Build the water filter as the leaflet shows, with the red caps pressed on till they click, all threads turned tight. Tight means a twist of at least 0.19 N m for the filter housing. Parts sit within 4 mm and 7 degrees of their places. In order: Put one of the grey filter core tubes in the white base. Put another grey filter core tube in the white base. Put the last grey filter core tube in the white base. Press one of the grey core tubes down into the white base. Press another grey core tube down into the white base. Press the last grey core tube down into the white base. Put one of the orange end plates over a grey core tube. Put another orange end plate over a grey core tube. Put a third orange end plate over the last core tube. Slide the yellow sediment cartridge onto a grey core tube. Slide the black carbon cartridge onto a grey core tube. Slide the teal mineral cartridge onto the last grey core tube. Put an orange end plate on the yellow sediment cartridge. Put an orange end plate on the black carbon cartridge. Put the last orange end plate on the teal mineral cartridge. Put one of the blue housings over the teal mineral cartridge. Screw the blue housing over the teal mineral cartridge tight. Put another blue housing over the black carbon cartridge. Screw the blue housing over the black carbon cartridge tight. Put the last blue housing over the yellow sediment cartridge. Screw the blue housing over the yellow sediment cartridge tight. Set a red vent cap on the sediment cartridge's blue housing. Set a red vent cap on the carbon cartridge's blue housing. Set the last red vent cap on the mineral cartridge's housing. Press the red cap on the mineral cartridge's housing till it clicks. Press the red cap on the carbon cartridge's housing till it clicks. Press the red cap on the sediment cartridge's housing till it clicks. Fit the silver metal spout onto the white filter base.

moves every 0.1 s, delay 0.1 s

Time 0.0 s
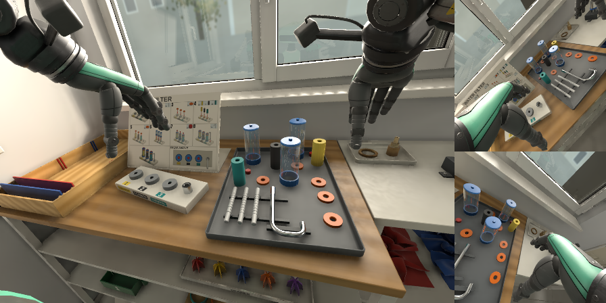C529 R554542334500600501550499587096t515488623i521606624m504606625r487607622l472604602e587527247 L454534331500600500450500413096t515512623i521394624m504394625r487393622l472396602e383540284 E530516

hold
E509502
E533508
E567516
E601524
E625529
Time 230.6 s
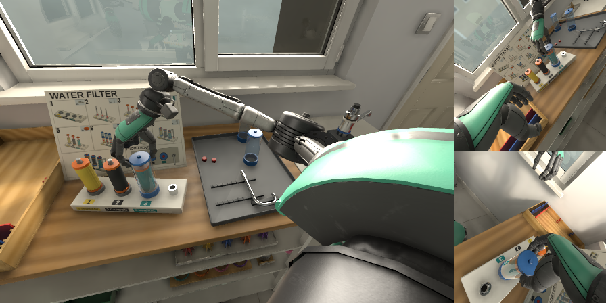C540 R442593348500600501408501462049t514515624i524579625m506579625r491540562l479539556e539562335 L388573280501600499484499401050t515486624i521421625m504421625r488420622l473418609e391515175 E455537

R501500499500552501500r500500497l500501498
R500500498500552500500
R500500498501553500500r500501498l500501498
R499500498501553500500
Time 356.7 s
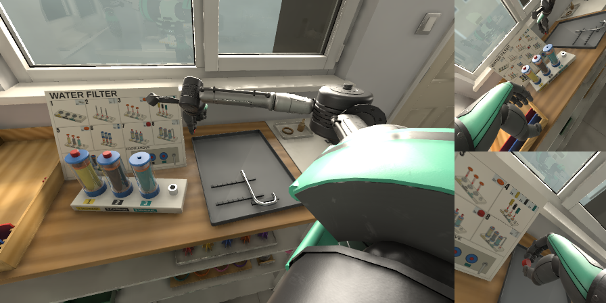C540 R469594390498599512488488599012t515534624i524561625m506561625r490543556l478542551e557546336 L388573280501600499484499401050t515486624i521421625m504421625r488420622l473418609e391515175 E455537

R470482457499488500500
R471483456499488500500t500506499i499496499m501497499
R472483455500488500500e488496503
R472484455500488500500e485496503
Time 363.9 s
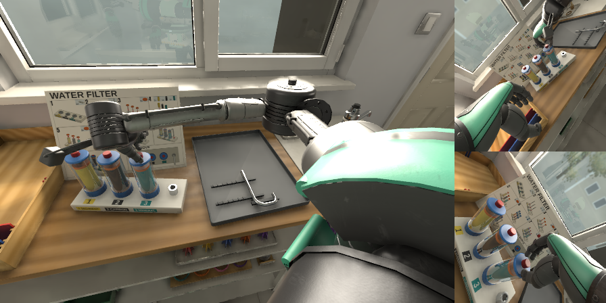C540 R441587347511595528448482583027t515525625i524566626m507567625r490543556l478542551e531546339 L388573280501600499484499401050t515486624i521421625m504421625r488420622l473418609e391515175 E455537

R502487500500500505500t500502500r500499502
R503492500499500510500i500501500r500498506l501498505
R503493501499499515500r500499504l501499504
R504493502498499518500r500499507l501498504
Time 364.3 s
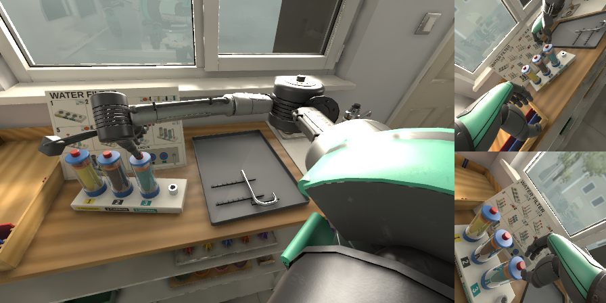C540 R442582347502596527450477583026t516526625i524567626m507567625r490541560l478540554e535544339 L388573280501600499484499401050t515486624i521421625m504421625r488420622l473418609e391515175 E455537

R505493501498499518500l501499503
R505495501499499516500r500499504
R503499501499499511500l500500502
R501502500499499506500
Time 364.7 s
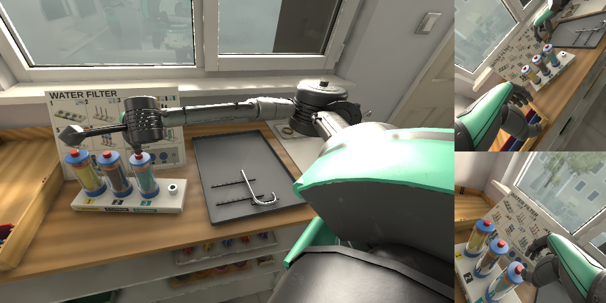C540 R443580347479594526455467583026t516526625i524567626m507567625r490540565l479538558e546546338 L388573280501600499484499401050t515486624i521421625m504421625r488420622l473418609e391515175 E455537

R500503500
R500501500500500501500l500501501
hold
hold
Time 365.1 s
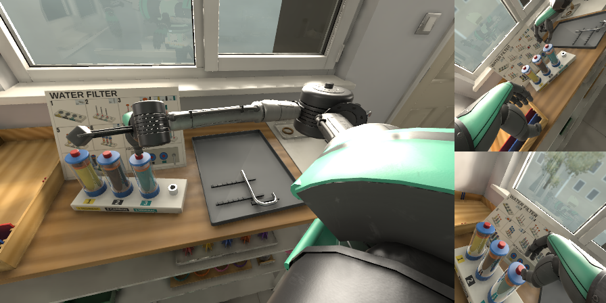C540 R443580347475594525456466583026t516526625i524567626m507567625r490540566l478539559e549546338 L388573280501600499484499401050t515486624i521421625m504421625r488420622l473418609e391515175 E455537

R500500500i500501500
Rt514506500i500510501m500506502r500500502
Rt539524492i502533498m500519504r500500516l500499506
Rt549543477i502557486m499551500r496526548l497507530
Rt535556461i502557476m498574480r493577546l487542543
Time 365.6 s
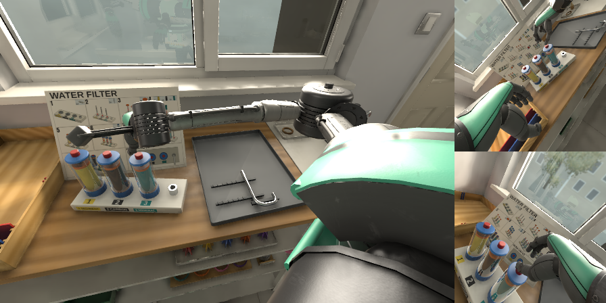C540 R443581348475594525456466583031t544539622i525590626m507580629r490539577l479538564e549546338 L388573280501600499484499401050t515486624i521421625m504421625r488420622l473418609e391515175 E455537

Rt502557456i500538477m497561474r492597516l478575523
Rt491536470i500518485r497573487l484570498
Rt493513489i500505496m499506495r500531483l494534489
Rt499498502i497495506m500491508r500509492l500510493
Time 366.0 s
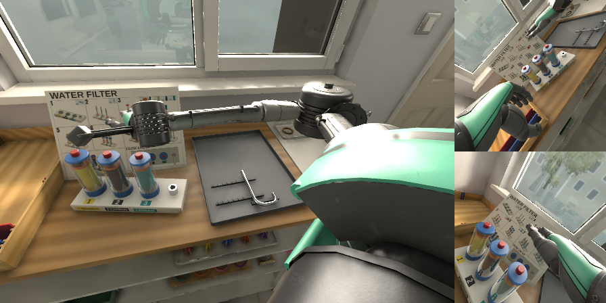C540 R442581348475594525456466583029t561601575i526639601m504650605r483636606l459612595e549546338 L388573280501600499484499401050t515486624i521421625m504421625r488420622l473418609e391515175 E455537

Rt498485511i491463524m499451521r501481512l501495503
Rt487473514i490432526m500410501r503433515l507464512
Rt475461508i495425515m502412466r506406482l515430493
Rt467459495i500444501m503447452r506429453l516434466
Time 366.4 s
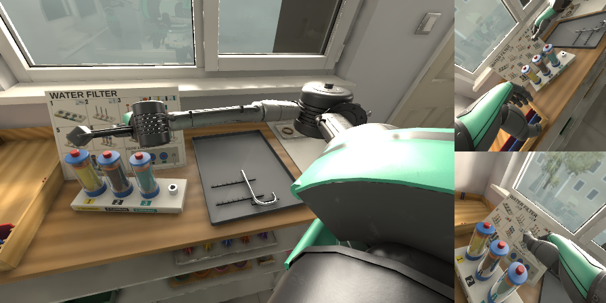C540 R443581348475594525456466583000t552581589i516590628m503576620r485592620l465591603e549546338 L388573280501600499484499401050t515486624i521421625m504421625r488420622l473418609e391515175 E455537

Rt475470491r503469451l505463460
Rt486484493i500490498l505492473
Rt494495498i500495499m500499494l504500493
R500501500t498498499l501501496
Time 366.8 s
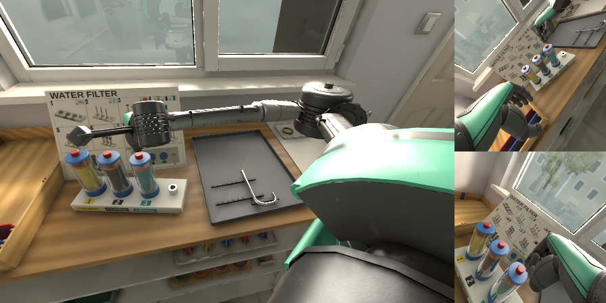C540 R443581348475594525456466583000t523546581i517550625m506544578r490540567l477538562e549546338 L388573280501600499484499401050t515486624i521421625m504421625r488420622l473418609e391515175 E455537

R500507499t498499499
R501514499501500500500t499499499
R501516499
R500513500
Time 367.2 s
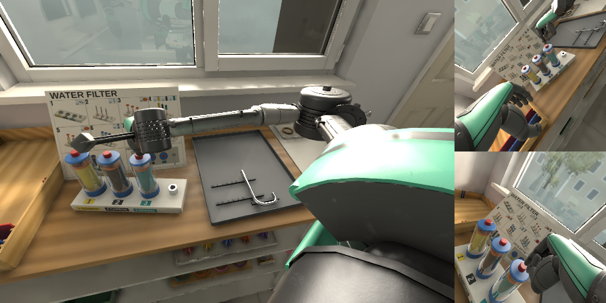C540 R443584347475593526456466583000t521544580i517548624m506543574r490540567l478539560e549547338 L388573280501600499484499401050t515486624i521421625m504421625r488420622l473418609e391515175 E455537

R500513500
R500516500
R500516500
hold
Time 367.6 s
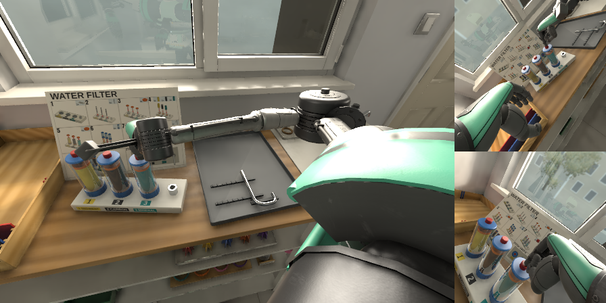C540 R442586348473592527456463582000t521544580i517548624m506543574r490540567l478539560e548549339 L387573281500600499484499401050t515486624i521421625m504421625r488420622l473418609e390515176 E455537

hold
R499516502
R499514501
R499507501e498497501
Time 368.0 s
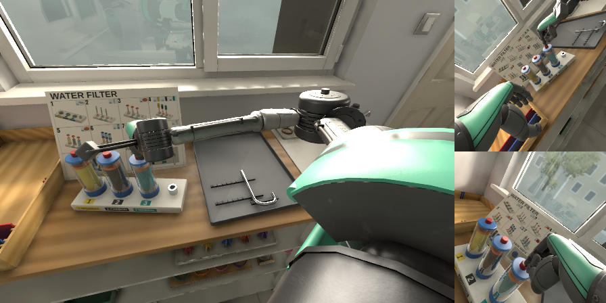C540 R442586348473592528457463582000t521544580i517548624m506543574r490540567l478539560e549549338 L387573281500600499484499401050t515486624i521421625m504421625r488420622l473418609e390515176 E455537

R499498501
R497490502
R493484501
R483486500
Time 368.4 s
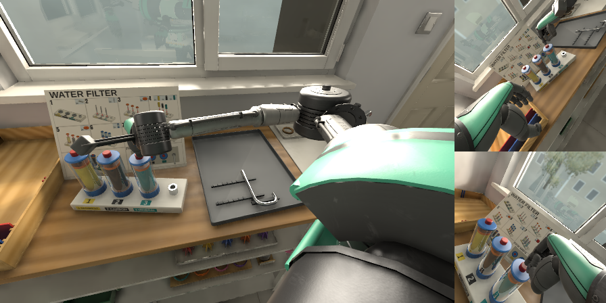C540 R442583347475593526456465583000t521544580i517548624m506543574r490540567l478539560e549547338 L388573280501600499484499401050t515486624i521421625m504421625r488420622l473418609e391515174 E455537

R473494499
R463499500
R459500501
R465501501
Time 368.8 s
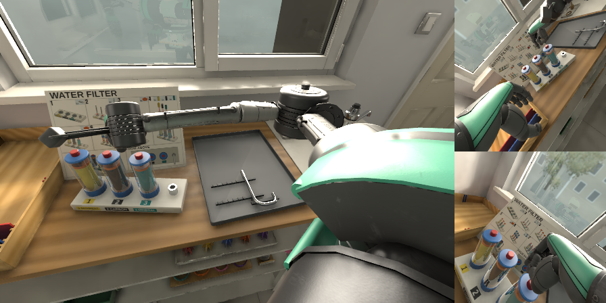C540 R430581348475593525456466583000t521544580i517548624m506543574r490540567l478539560e538548339 L388573280500600499484499401050t515486624i521421625m504421625r488420622l473418609e391515175 E455537

R475503500e476499498
R488507499
R497510499
R501513500
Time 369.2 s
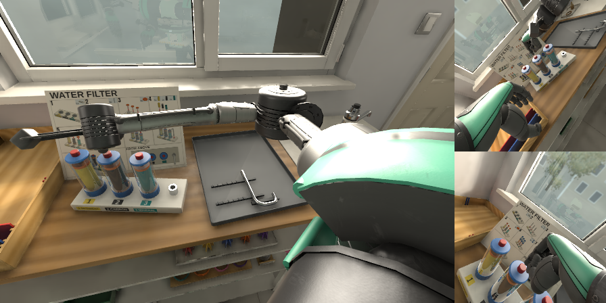C540 R421583347475593526456466583000t521544580i517548624m506543574r490540567l478539560e528548338 L388573280501600499484499401050t515486624i521421625m504421625r488420622l473418609e391515175 E455537

R501512500
R500512500i500501500
R500516500i500501500
R500516500
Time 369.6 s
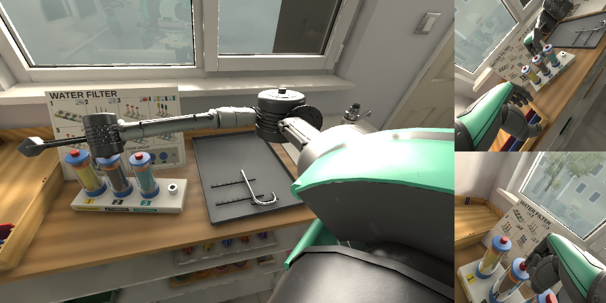C540 R421586348474593527456464582000t521544580i517548624m506543574r490540567l478539560e527550338 L388573280500600499484499401050t515486624i521421625m504421625r488420622l473418609e390515175 E455537

Ri499503501
Ri499504501
Ri500498500
R499514502i500503501
R499506502i500497499
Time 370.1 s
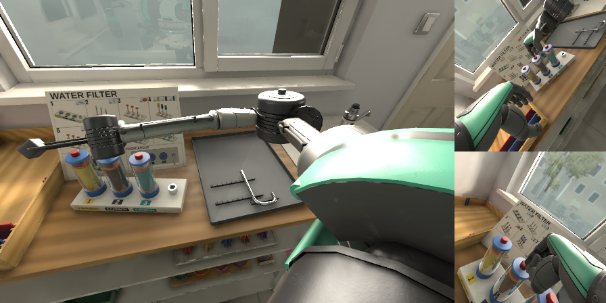C540 R421586348473592527457463582000t521544580i517549625m506543574r490540567l478539560e527551339 L387573281500600499484499401050t515486624i521421625m504421625r488420622l473418609e390515176 E455537

R499497502i500499500
R497490502i500501500
R493484501i500499500
R484487499
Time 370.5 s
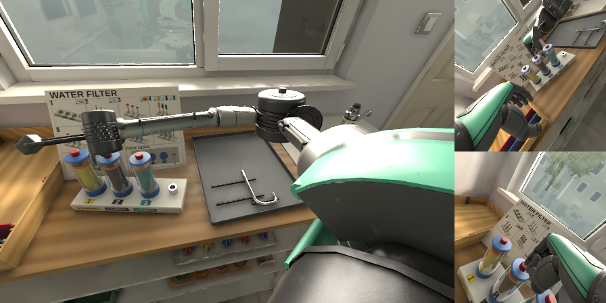C540 R421584347475593526456465583000t521544580i517548625m506543574r490540567l478539560e528550338 L388573280501600499484499401050t515486624i521421625m504421625r488420622l473418609e391515175 E455537

R473493498e472495495
R462498499e464496492
R459500501
R466503500
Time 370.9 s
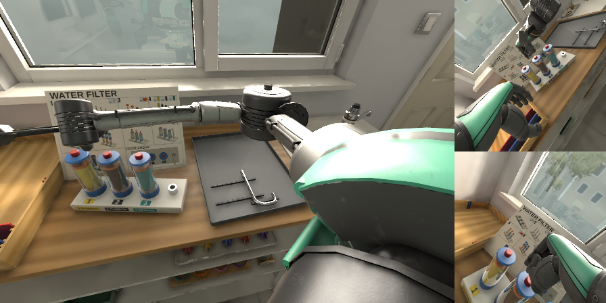C540 R411581347475593526456466583000t521544580i517548624m506543574r490540567l478539560e517548336 L388573280500600499484499401050t515486624i521421625m504421625r488420622l473418609e390515175 E455537

R476504500
R488507499
R497511500
R501513500
